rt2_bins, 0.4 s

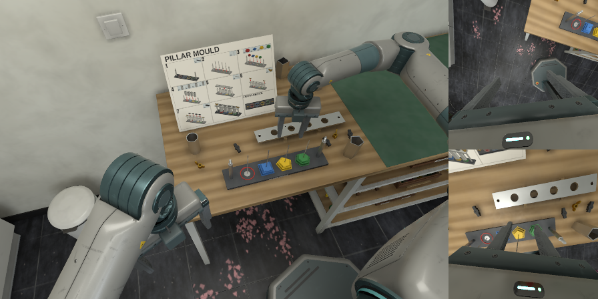R 545 -145 120, 3 -3 -100, -67 -74 0, 61. L 402 359 330, 0 0 -100, 0 -100 0, 128. Base. Camera 206 358 897, 46 -31 -83, -61 -79 -5

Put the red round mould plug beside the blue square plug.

0 179 58 127 118 117 126 134 128 128 128 128 128 128 0 128 128 128
